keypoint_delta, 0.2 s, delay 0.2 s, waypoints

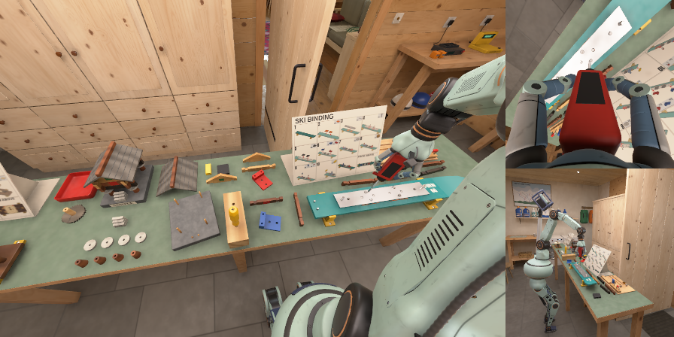R 454 462 361, -1 100 -2, -43 2 90, 36, tips 0 -29 145, 19 18 144, -20 12 145. Base. Head -9 52. Camera 678, 0 78 62, 100 0 0

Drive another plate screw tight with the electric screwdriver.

R504495473480501510512500490t500542473i458468457m543475456 B500500500
